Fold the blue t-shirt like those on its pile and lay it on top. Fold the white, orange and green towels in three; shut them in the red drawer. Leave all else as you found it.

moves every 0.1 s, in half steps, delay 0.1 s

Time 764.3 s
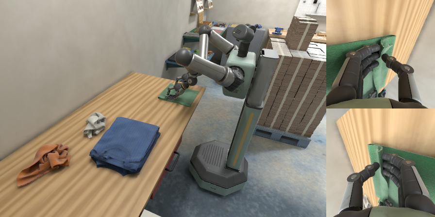C533 R539684623434569529565572475009t500487644i523512646m500513646r477512646e589576646 L519684578434570528435428526008t500513644i523488646m500487647r477489646e535586513

R500494503496500489500t500497500i500502500m500502500r500502500 L500494503496500489500t500502500i500499500m500499500r500498500
R499494502495500491500t500495500i500505500m500505500r500505500 L499494502496500489500t500504500i500496500m500496500r500495500
R499496502493500489500t500499500i500502500m500501500r500502500 L499494502494500488500t500501500i500499500m500499500r500499500
R499496502494500488500t500496500i500504500m500504500r500504500 L499496502494500488500t500504500i500496500m500496500r500496500
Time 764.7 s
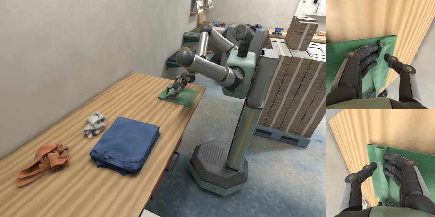C533 R538683624440576526570565472017t500482645i523516646m500517646r477516647e592575653 L519683578441576526429435528015t500517645i523485647m500484647r477484647e536585507

R500496503496500489500t500498500i500502500m500502500r500502500 L499496502495500491500t500501500i500499500m500499500r500499500
R499496502496500489500t500495500i500505500m500505500r500505500 L499496502495500491500t500504500i500496500m500496500r500496500
R499496502494502488500t500499500i500502500m500501500r500502500 L499494502496500489500t500501500i500499500m500499500r500499500
R499496502494500488500t500496500i500504500m500504500r500504500e509498515 L499496502496500489500t500504500i500496500m500496500r500496500
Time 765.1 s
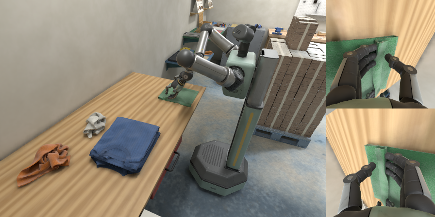C533 R538683624447582523576557470024t500479645i523520646m500520647r477520647e594574659 L518683578447582522424443531021t500520645i523482647m500481647r477482647e536584504

R499496502496500489500t500498500i500501500m500502500r500501500 L498496503496500489500t500501500i500499500m500499500r500499500
R498496503495500491500t500495500i500505500m500505500r500505500 L498496503494500488500t500504500i500496500m500496500r500496500
R499498502493500489500t500498500i500501500m500501500r500501500 L498498503494500488500t500501500i500499500m500500499r500499500e503494500
R499498502494500488500t500496500i500504500m500504500r500504500 L498498503496500489500t500504500i500496500m500496500r500496500
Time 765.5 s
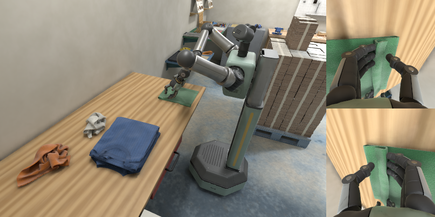C533 R537682624454587520580550468030t500475645i523523647m500523647r477523647e596574662 L517682579455587520419451532026t500522645i523479647m500479647r477479647e537584502

R498498503494500488500t500499500i500501500m500501500r500501500 L499498502495500491500t500501500i500499500m500499500r500499500
R496498502496500489500t500495500i500505500m500505500r500505500 L499496502495500491500t500504500i500496500m500496500r500496500
R499498502496500489500t500493500i500507500m500507500r500507500 L499498502496500489500t500507500i500494500m500494500r500494500
Rt500491500i500509500m500509500r500509500 L499498502498500493500t500510500i500490500m500491500r500491500
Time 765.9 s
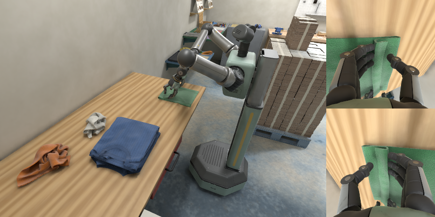C533 R536682624462591516585541466037t500472645i523526647m500527647r477526647e597575664 L517682579462591516416459534031t500525645i523476647m500476647r477476647e537583503

R502500501m500506500 Lt500510500i500491500m500491500r500491500
hold
hold
hold
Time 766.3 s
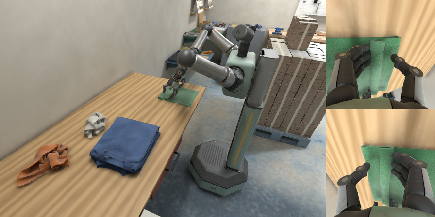C533 R536682625464592516585539466051t500465645i523534647m500533647r477534647e597575665 L517682579464592516415461534050t500534645i523467647m500467647r477467647e537583503

hold
hold
L500498500
hold
hold
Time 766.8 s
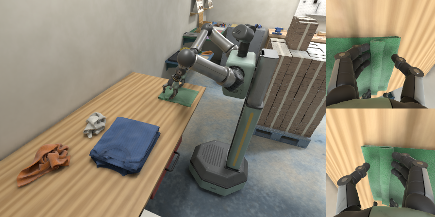C533 R536682625464592516585539466051t500465645i523534647m500533647r477534647e597575665 L516682579464592516415461534052t500536645i523466647m500466647r477466647e537583503

hold
R502498501496500486500 L502498501493500487500
R500498500488500473500 L500498503488500473500
R499500502485502468500 L501500506487500469500
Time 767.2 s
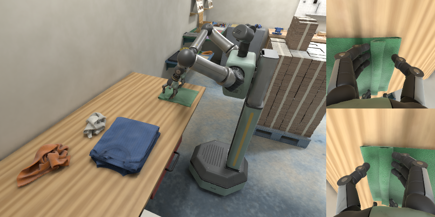C533 R536682624471595513588532465051t500465645i523534647m500533647r477534647e597576665 L516682579471595513412468535052t500536645i523466647m500466647r477466647e537583503

R499502502487500469500 L501500506487502469500
R499502502487500469500 L499500504487500469500
R500502500488500470500 L500500503485500470500
R501506498489500476500 L504506501489500476500
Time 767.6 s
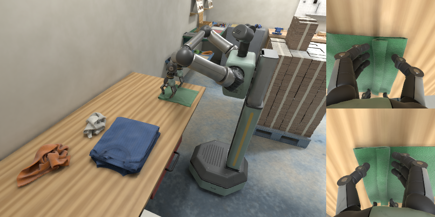C533 R536683625494600503592506462051t500465645i523534647m500534647r477534647e595579666 L516683580494600503408493538052t500536645i523466647m500466647r477466647e536584509

R505512497492500484500 L506510499492500484500
R511512496496500492500e492508494 L511512496496500492500
R517510495 L518510494
R522506492 L522506492
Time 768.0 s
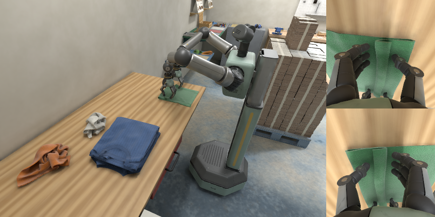C533 R537686624505600498593495463051t500465645i523534647m500534647r477534647e592582664 L518685580505600498408506538052t500536645i523466647m500466647r477466647e534586515

R525502492 L523502490e501496493
R525500492 L523500490
R523500490 L523498490
R523500490 L523498490
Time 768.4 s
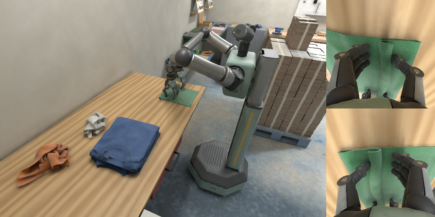C533 R542687622505600498593495463051t500464645i523534647m500534647r477534647e593582665 L523686578505600498408505538052t500536645i523466647m500466647r477466647e535586512

R525498492 L525498492
R525498492 L525498492
R525498492 L523498490
R523498490 L523498490
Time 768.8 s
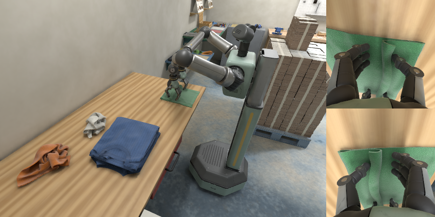C533 R547687620505600498593495463052t500464645i523534647m500534647r477534647e594582667 L527686576505600498408505538052t500536645i523466647m500466647r477466647e535586510

R523498490 L526498490
R525498492 L526498490
R525498492 L523498490
R525498492 L523498490
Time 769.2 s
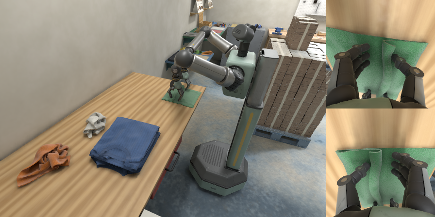C533 R552687618505600498593495463052t500464645i523534647m500534647r477534647e595581668 L532686573505600498408505538052t500536645i523466647m500466647r477466647e535586507

R523498490 L525498492
R525498492 L525498492
R525498492 L523498490
R523498490 L523498490
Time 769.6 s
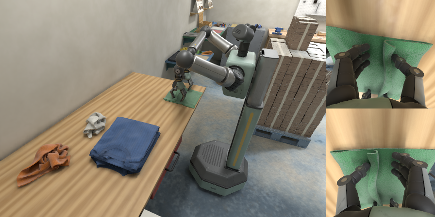C533 R556686616505600498593495462052t500464645i523534647m500534647r477534647e596581669 L537686571505600498408505538052t500536645i523466647m500466647r477466647e535586505

R522498492 L523498490e504494495
R514498496 L515498494
hold
hold
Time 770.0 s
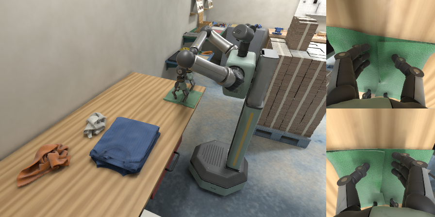C533 R560686614505600498593495463052t500464645i523534647m500534647r477534647e596581670 L541686570505600498408505538052t500536645i523466647m500466647r477466647e536585503

hold
R503500500
hold
R504500498
hold
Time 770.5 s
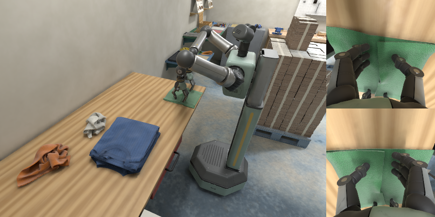C533 R560686614505600498593495463052t500464645i523534647m500534647r477534647e596581670 L540686570505600498408505538052t500536645i523466647m500466647r477466647e536585503

hold
hold
R503502500504500508500t500501500i500499500r500499500e501494496 L503502500504500508500t500499500
R503506500506500515500 L504506498506500515500
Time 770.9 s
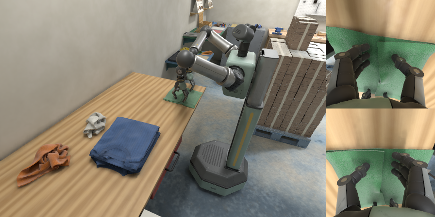C533 R560687614504600499593496462052t500464645i523534647m500534647r477534647e596581670 L540686570504600498408504538052t500536645i523466647m500466647r477466647e536585503

R504506498508500516500 L504506498506500515500
R504504498506500515500t500498500i500502500m500502500r500502500 L503504500507500513500t500501500i500498500m500499500r500499500
R502504501 L500504500504500508500t500502500m500498500r500498500
R499502502500500503500 Lt500501500m500499500r500499500
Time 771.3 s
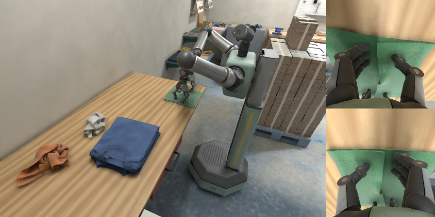C533 R560688614494600503592507462051t500465645i523534647m500534647r477534647e596579668 L540687570494600503408493538052t500535645i523466647m500466647r477466647e536585501

R498502503t500497500i500504500m500504500r500504500 L498502503t500504500i500496500m500496500r500496500
R498502503t500498500i500503500m500503500r500503500 L496500502t500502500i500498499m500498500r500498500
R496502505t500496500i500506500m500506500r500506500 L496500502t500505500i500495499m500494500r500494500
R498502503t500498500i500503500m500503500r500504500 L498502503t500502500i500497499m500497500r500497500
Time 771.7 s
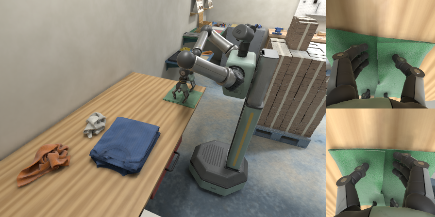C533 R559688614493600503592508463057t500462645i523537646m500537646r477537647e596579669 L540687570493600503408493538057t500538645i523463647m500463647r477463647e536585502

R498502503498500499500t500495500i500506500m500506500r500506500 L498500503500500500500t500505500i500494500m500494500r500494500
R498502503i500506500m500506500r500506500 L499500502i500494500m500494500r500494500
Lr500494500
Ri500504500m500504500r500504500 L502500501m500496500
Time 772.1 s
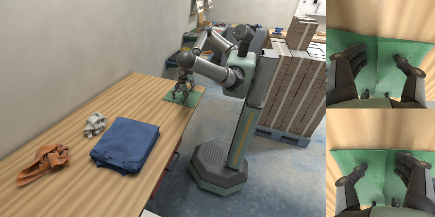C533 R558688615493600502592507462066t500458645i523542646m500542646r477542646e597580669 L539687570494600503408493538066t500541645i523458646m500458647r477458646e536585502

R499502502 L498500503498500499500
R493502505501500498500r500502500 L492500504
R488502506i500500501m500501500r500501500 L488500506i500500501m500499500r500499500
R485502509t500501500i500500501 L487500507t500499500i500500501m500499500
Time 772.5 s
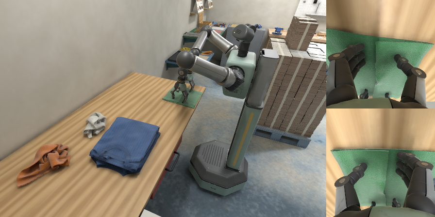C533 R557688615494600503592506462071t500457645i523546646m500546646r477546646e596580669 L537687571494600502408494538070t500542645i523455646m500455647r477454646e536585502

R483502509t500506499i500496500m500496500r500496500 L484500508t500495499i500503500m500503500r500503500
R485502509t500511499i500493500m500493500r500493500 L484500508t500490499i500506500m500506500r500506500
R487502507t500514498i500491499m500492500r500491500 L487500507t500487498i500508500m500508500r500508500
R488502506t500510499m500493500 L489500507t500491499i500507500m500507500r500507500
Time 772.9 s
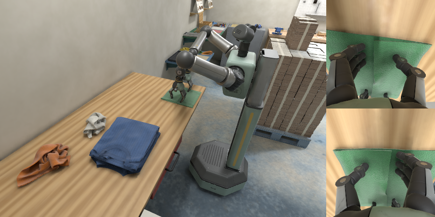C533 R553688617495600503593506463061t500464644i523543647m500542646r477543646e596581669 L534687572495600502408494538062t500537644i523458646m500458646r477457646e536586504

R492500504i500494500m500494500r500494500 L493500505i500506500m500506500r500506500
R496500505t500502500i500495500m500495500r500495500 L496500502i500505500m500505500r500505500
Rt500500501m500496500 L499500502t500499501
Rr500497500 Lt500500501i500503500r500503500
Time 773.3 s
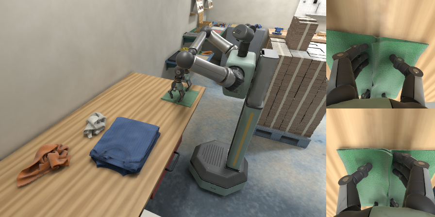C533 R551688618494600503593506463048t500471643i523536646m500536646r477536646e595581668 L532688573495600502408494538048t500530644i523464647m500464647r477463646e535586504

Lm500502500
Li500502500r500502500
R500500500500500503500t500499500 L503498500500500503500
R507496495504500514500t500498500i500499500m500498500r500498500e503488493 L508496496506500512500t500501500
R515492491508500522500t500497501i500498501 L515492491511500522500t500503500m500501500r500502500
R523494487508500519500t500496501 L523492487508500519500t500504500m500501500
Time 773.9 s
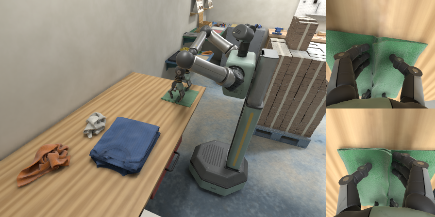C533 R552688617490599504592510463047t500470644i523535646m500534646r477535646e596580668 L532687573491599504408490538046t500530644i523467647m500466646r477466646e536586503

R524494489506500512500m500499501 L526494487506500512500m500501500e506490492
R518488494502500504500r500499501 L519488492500500503500
R512482494498500496500t500499500i500499500m500499501r500498501 L512480497498500496500t500500501i500501500m500501500r500501500
R511478496496500492500m500499500 L512478497496500492500t500497500m500501500
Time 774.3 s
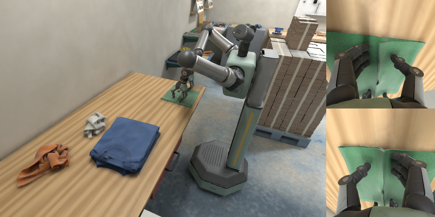C533 R556686615481598508591520463048t500467645i523533647m500533647r477533646e597577667 L536685571481598508409480537049t500533644i523467647m500467646r477467646e537583500

R515480497496500492500t500501500i500498500m500498500 L515480494495500491500t500499500
R521484493496500489500t500503499 L519484492496500489500t500498500i500501500m500501500
R523488490496500489500t500502500i500498500m500498500r500498500 L522488492496500489500t500495499i500503500m500503500r500503500
R523492490496500489500t500503499r500498499 L523492490495500491500t500499500
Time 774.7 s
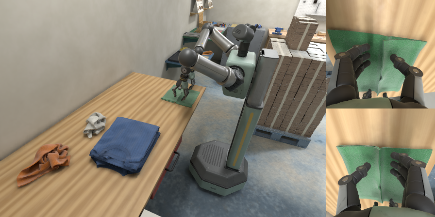C533 R559682614488599505592513463047t500467645i523531647m500531647r477531647e599575668 L539681570488599505408487538047t500532645i523468647m500468646r477468646e539582499

R525496492496500489500t500506499i500496499m500496499r500496499 L523494490495500491500t500497500i500502500m500502500r500502500
R523498490495500491500t500501500i500499500m500499500r500499500 L525496492497500490500t500500501
R523498490496500492500t500504500i500497500m500497500r500498500 L525498492497500490500t500499500i500501500m500501500
R526498490496500492500t500500501i500499500m500499500r500499500 L526498490496500492500t500495499i500503500m500503500r500503500
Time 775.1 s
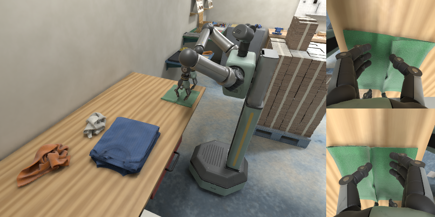C533 R564681612496600502593505462040t500471644i523529646m500529646r477528646e599575669 L544680567496600502408495538042t500529645i523470647m500470647r477470646e539581498

R526498490496500492500t500503500i500498500m500498500 L526498490496500492500t500499500
R525502492498500493500t500499500i500499500m500499500r500499500 L523502490495500493500t500497500i500501500m500501500r500501500
R525504492499500494500t500500501i500499500r500499500e498500499 L523504490497500495500t500494499i500503500m500503500r500503500
R523506490497500495500t500499500e498502499 L525506492499500494500t500501500i500501500m500501500r500501500e503500500
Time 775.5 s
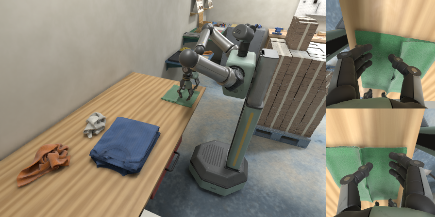C533 R569681610502600500593498462037t500472645i523527647m500527647r477528646e599576670 L549680565502600499408502538037t500527644i523473647m500472646r477472646e539582498

R522506492497500495500 L523508490499500494500
R515504497 L515504494
R506502499 L506500499498500499500
hold
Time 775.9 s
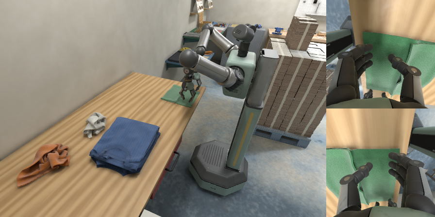C533 R573682608505600498593495463038t500471645i523527647m500527647r477527646e599577670 L553682563505600499408505538036t500527644i523474647m500474646r477473646e539582497

hold
R507502495 L505502491
R513506490 L508506483
R514508488 L508508481
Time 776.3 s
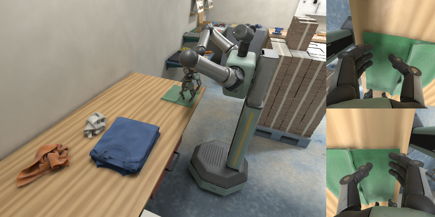C533 R573683608505600498593494462038t500471645i523527647m500527647r477527646e599577670 L554682563505600498408506538037t500528644i523474647m500474646r477473646e539582497

R512510489 L505510484
R511514493 L506514489
R508518496 L508518493
R506520499 L507518498
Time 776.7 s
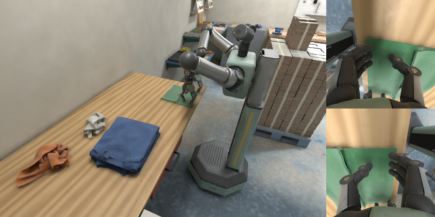C533 R576686605505600498593495462038t500471645i523527647m500527647r477527646e597578668 L555685559505600498408506538037t500528644i523474647m500474646r477473646e539584494

R504518501502500501500 L506518499
R504510501
L503504500
L503504500500500500500t500500501
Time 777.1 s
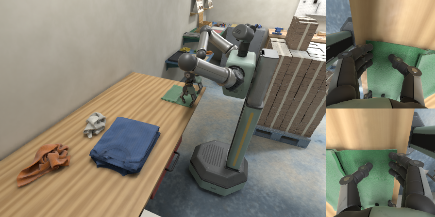C533 R576689605504600499593496462038t500471644i523527647m500527647r477527646e595580667 L555688559505600498408505538037t500528644i523474647m500474646r477473646e538586495

Rt500504500i500498500m500498500r500498500
Rt500508498i500495499m500495499r500496499 Li500502500m500501500r500501500
R502506501t500513497i500493499m500493499r500494499 L502504501i500501500r500500501
R502506501498500499500t500512497r500494499 Lt500495500i500503500m500503500r500502500
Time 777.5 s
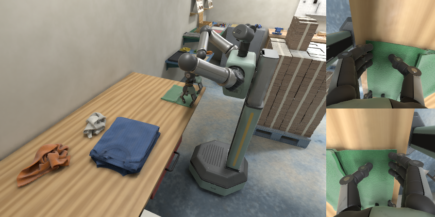C533 R576689605504600499593496462035t500473644i523525646m500525646r477526646e595580667 L555688559504600499408504538036t500528644i523474646m500474646r477473646e538586494

R500504503t500509498i500495499m500494499r500494499 L502504501t500491498i500505499m500506499r500505499
Rt500507499i500495499m500494499r500495499 L502504501t500488496i500507498m500507498r500507498
Rt500505499i500495499m500494499r500495499 L502504501t500488497i500507499m500507499r500507499
R499502502t500504499i500495499m500495499r500495499 L500502500i500505499m500505499r500506499
